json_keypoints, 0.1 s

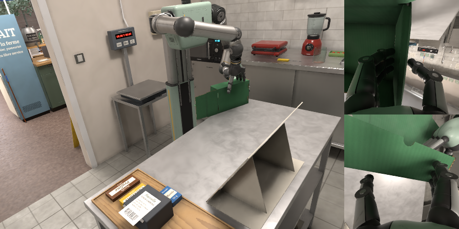R 455 23 1020, -19 18 -97, -24 95 22, 126, tips 0 -76 145, 23 74 146, 0 74 146, -23 74 146. L 438 132 945, 92 -31 -24, 32 95 -1, 29, tips 0 23 145, 23 -23 147, 0 -24 146, -23 -25 146. Base. Camera 1394 -991 1516, -78 45 -44, 55 83 -11
{"right": {"points": [477.3, 1.3, 1136.3, 472.2, -46.0, 1004.1, 437.6, 92.2, 1036.8], "thumb": [0.0, -75.8, 145.0], "index": [23.0, 74.0, 146.5], "middle": [0.0, 73.6, 146.3], "ring": [-23.0, 73.9, 146.3]}, "left": {"points": [327.3, 168.8, 974.1, 445.5, 155.1, 945.0, 429.9, 108.4, 945.3], "thumb": [0.0, 23.1, 144.6], "index": [23.0, -22.8, 146.6], "middle": [0.0, -23.9, 146.3], "ring": [-23.0, -25.0, 146.3]}, "base": [0.0, 0.0, 0.000]}

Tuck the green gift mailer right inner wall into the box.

{"right": {"points": [476.2, 5.9, 1128.5, 470.6, -48.1, 999.0, 435.9, 91.5, 1024.7], "thumb": [0.0, -75.3, 145.1], "index": [23.0, 73.4, 146.0], "middle": [0.0, 72.8, 147.4], "ring": [-23.0, 56.7, 151.4]}, "left": {"points": [328.0, 170.4, 973.5, 445.4, 154.4, 944.3, 431.4, 112.4, 944.6], "thumb": [0.0, 19.1, 144.6], "index": [23.0, -21.0, 146.1], "middle": [0.0, -24.9, 146.3], "ring": [-23.0, -21.3, 146.7]}, "base": [0.0, 0.1, 0.000]}
